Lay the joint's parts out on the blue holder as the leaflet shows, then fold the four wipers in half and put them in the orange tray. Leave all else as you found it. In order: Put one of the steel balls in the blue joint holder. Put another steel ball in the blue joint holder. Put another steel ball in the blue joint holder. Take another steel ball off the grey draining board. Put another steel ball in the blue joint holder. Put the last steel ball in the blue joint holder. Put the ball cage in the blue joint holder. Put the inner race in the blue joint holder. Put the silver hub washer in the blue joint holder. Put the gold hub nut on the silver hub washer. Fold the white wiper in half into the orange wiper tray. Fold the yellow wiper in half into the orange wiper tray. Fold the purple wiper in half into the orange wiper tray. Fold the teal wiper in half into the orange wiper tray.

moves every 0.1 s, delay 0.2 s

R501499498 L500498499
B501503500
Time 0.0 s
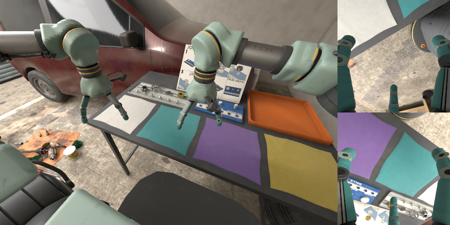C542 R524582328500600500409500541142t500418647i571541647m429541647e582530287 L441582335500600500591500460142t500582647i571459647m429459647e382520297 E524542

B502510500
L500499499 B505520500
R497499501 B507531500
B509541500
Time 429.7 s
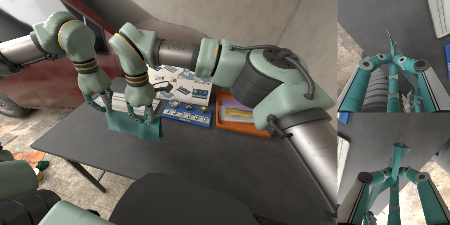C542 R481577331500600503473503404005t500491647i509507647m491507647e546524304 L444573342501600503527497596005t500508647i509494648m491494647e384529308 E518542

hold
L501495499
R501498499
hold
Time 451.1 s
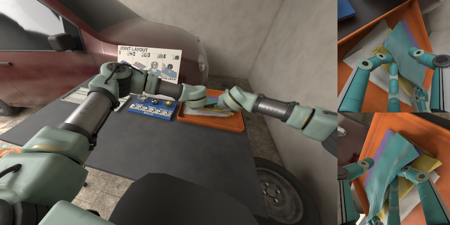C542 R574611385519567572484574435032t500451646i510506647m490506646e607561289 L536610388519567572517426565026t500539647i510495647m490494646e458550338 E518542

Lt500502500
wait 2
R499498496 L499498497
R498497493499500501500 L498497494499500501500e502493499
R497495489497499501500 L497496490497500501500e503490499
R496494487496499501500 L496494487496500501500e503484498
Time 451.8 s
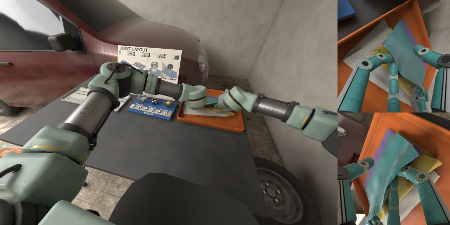C542 R574611385519567572484574435032t500451646i510506647m490506646e607561289 L536610388519567572517426565032t500549647i510495647m490494646e458550338 E518542

R496491484494500502500 L496491484494499502500e501486498
R495489483493500502500 L495488483493500502500e499486498
R496483483492500502500 L495484483492500502500
R495480484491500502500 L495480484491500502500
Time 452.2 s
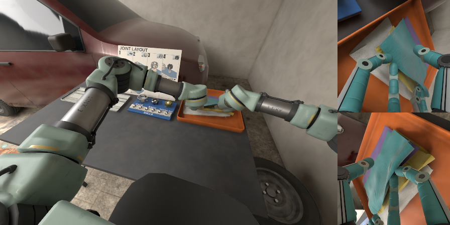C542 R573610381517570569483571432032t500451646i510506647m490506646e609559288 L535609384518570569517429568032t500549647i510495647m490494646e458545337 E518542

R496477486491500502500 L496478486491500503500
R496477487490500503500 L497476488490500503500
R497476489490500503500 L497476489490500503500
R497477490491500503500 L497476489491500502500
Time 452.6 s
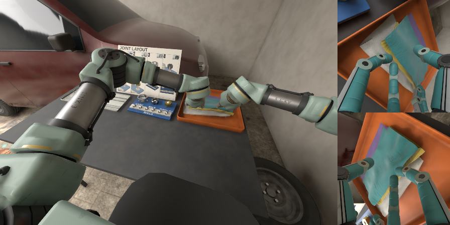C542 R572605377516576563481565426032t500451646i510506647m490506646e610553287 L534604379516576563519435574032t500549647i510495647m490494646e457539336 E518542

R497479490492500502500 L497479490492500502500
R497481491493500501500 L497482491493500502500
R498485493494500501500 L498486493495500502500
R498488495496500501500 L499489495496500501500
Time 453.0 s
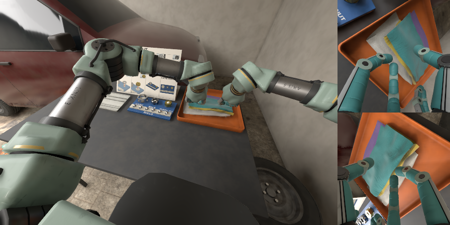C542 R571597373513583554480555419032t500451646i510506647m490506646e609546287 L533596375514583554521445581032t500549647i510495647m490494646e456534335 E518542

L499492497
R499496498
L499498498
hold
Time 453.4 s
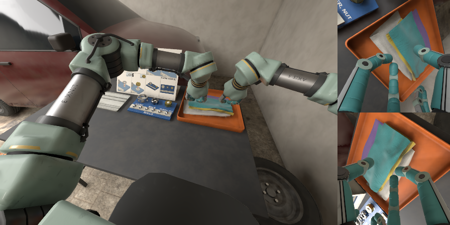C542 R571593371512586549479550416032t500451646i510506647m490506646e608543287 L533592374512586549522449584032t500549647i510495647m490494646e456531335 E518542

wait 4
R500499499
hold
hold
R500498496499500500500t500510500i524513499m476513500 L496497497499500500500t500490500i523486500m477487500
R500496494t500502500i531517499m469517500 L493495495t500499500i531482500m469482500
R499494490498500500500t500492500i535520499m465520500 L489492492497500501500t500509500i535480500m465480500
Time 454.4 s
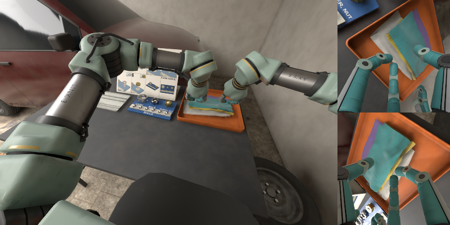C542 R571593371512586549479550416032t500451646i510506647m490506646e608543287 L533592373512586549522450584032t500549647i510495647m490494646e456531334 E518542

R499492488497500501500t500480500i530517499m470517499 L485490490497500501500t500521499i530482499m470483499
R499490484496500501500t500476500i527516499m473516499 L480488487495500501500t500523499i527484499m473485499
R499488481496500501500t500474500i525515500m475515500 L476486484494500501500t500527499i525485499m475486499
R499486478495500501500t500480500i518511500m482511500 L472484481493500502500t500519500i518490499m482489499
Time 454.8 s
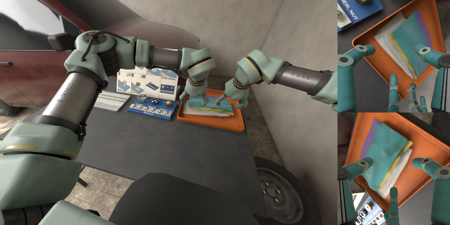C542 R571592369512587547479549415088t500446647i545525647m455526647e608541286 L530591371512588546522452585090t500555647i545474647m455474647e454529334 E518542

R499484476494500501500t500489500 L469482479493499502500t500510500
R499483472493500502500t500495500 L466481478492500502500t500503500m497498500
R500482470493501502500m499500500 L465481477491500502500
R499483468492501502500t500499500 L463483478491500503500
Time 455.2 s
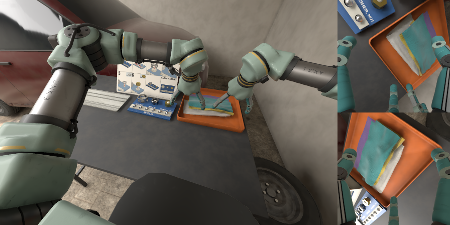C542 R571588362511590542478544413142t500419647i570541647m430541647e610538284 L521586366510591540522458588142t500581647i570460646m430459646e446526333 E518542

R499483467492500502500t500501500 L462485478492500503500
R499485466492500502500t500501500 L460489479493500502500
R500487465493500502500 L459492480494500502500
R500491465493500502500 L458495481494500502500
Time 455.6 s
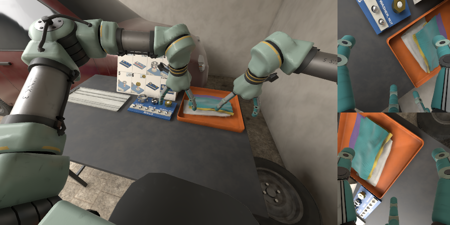C542 R570583352509593534477536409142t500418647i571541647m429541647e613533280 L509581358508595531523468592142t500582646i571459646m429459646e435522330 E518542

R500493464494500502500 L457497482495500502500
R500495464494500501500 L457498482495500501500
R500496463494500501500 L457498483495500501500
R500497463494500501500 L457498483495499502500
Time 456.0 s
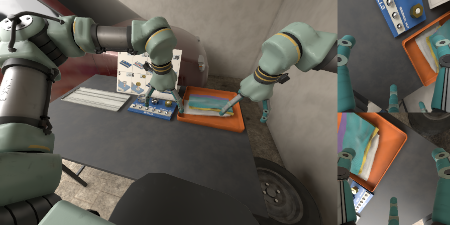C542 R571580342507596528476529407142t500418647i571541647m429541647e617530275 L498579353507596526524474593142t500582646i571459646m429459646e422521326 E518542

R501498462493500502500 L457498483495500502500
R501499462493500502500 L457499482495500502500
R501499462494500502500 L457499482495500501500
R500499463494500502500 L457499482494500502500
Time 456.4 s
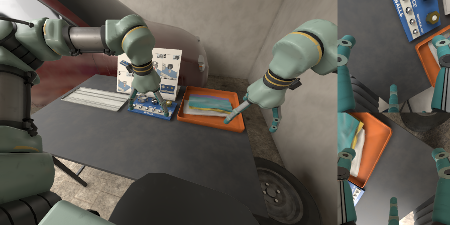C542 R571579330506597522476522406142t500418647i571541647m429541647e621528270 L483579347505598520524479595142t500582646i571459646m429459646e409523321 E518542

R500499463494500501500 L457499483495500502500
R501498465494500501500 L457499483495500502500
R501499467495500501500 L458499483495500501500
R501499471495500501500 L462499484495500501500
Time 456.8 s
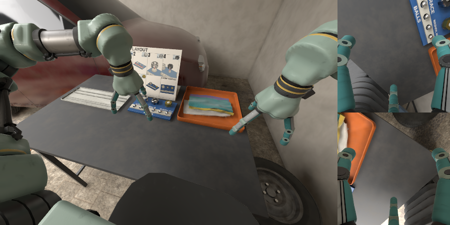C542 R571579316504599514475514404142t500418647i571541647m429541647e625528266 L467579340504599514524486596142t500582646i571459646m429459646e397525314 E518542

R500499474496500501500 L466498485496500501500
R500499478496500501500 L471498488496500502500
R501499481497500501500 L476498490
R501499485 L481499492
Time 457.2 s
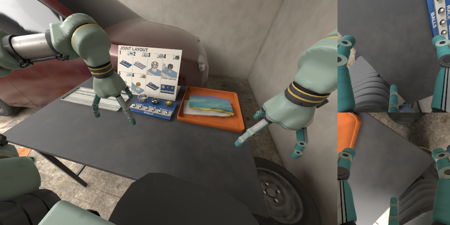C542 R571579306503600508475509403142t500418647i571541647m429541647e628528262 L454579335503600508525491597142t500582646i571459646m429459646e387529306 E518542

R501499489498500501500 L486499493498500501500
R500499493
hold
hold
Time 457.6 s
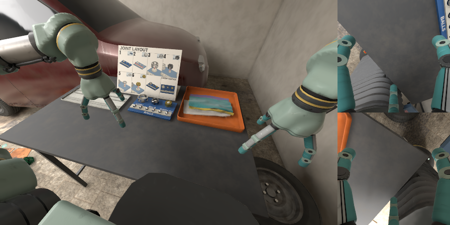C542 R572579301502600506475506403142t500418647i571541647m429541647e629529260 L447579333502600506525494597142t500582646i571459646m429459646e382532302 E518542

hold
hold
hold
hold
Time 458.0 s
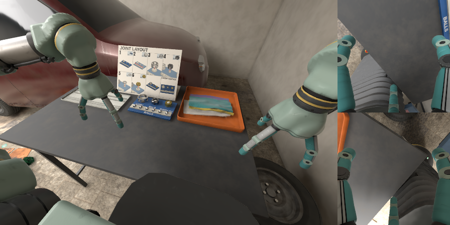C542 R572579300501600505475505403142t500418647i571541647m429541647e629529259 L446579332501600504525495597142t500582646i571459646m429459646e382532302 E518542

hold
hold
hold
L501498499
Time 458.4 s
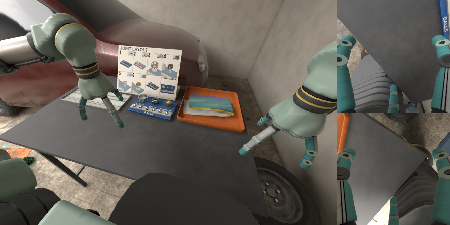C542 R572579300501600504475505403142t500418647i571541647m429541647e629529259 L446579332501600504525495597142t500582646i571459646m429459646e382532302 E518542

hold
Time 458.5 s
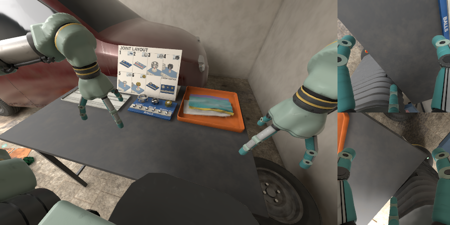C542 R572579300501600504475505403142t500418647i571541647m429541647e629529259 L446579332501600504525495597142t500582646i571459646m429459646e382532302 E518542

hold
hold
hold
hold
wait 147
done
